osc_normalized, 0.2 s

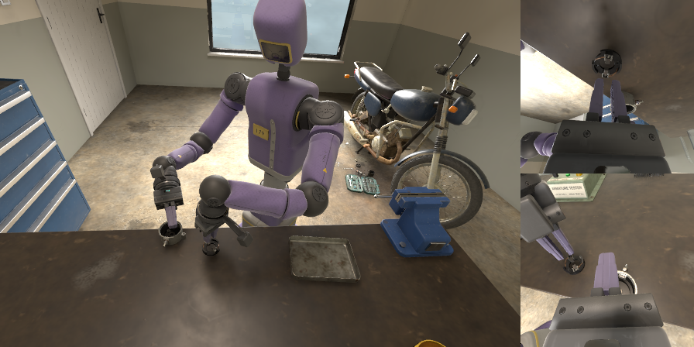R 461 0 80, 47 83 -30, 87 -50 0, 0. L 412 84 57, -1 -17 -98, 100 -4 0, 10. Camera 654 402 573, -63 -47 -62, -64 77 7

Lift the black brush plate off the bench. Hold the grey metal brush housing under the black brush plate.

[0.000, 0.000, 0.000, 0.000, 0.000, 0.000, 0.99, 0.000, 0.000, 0.000, 0.000, 0.000, 0.000, 0.70]
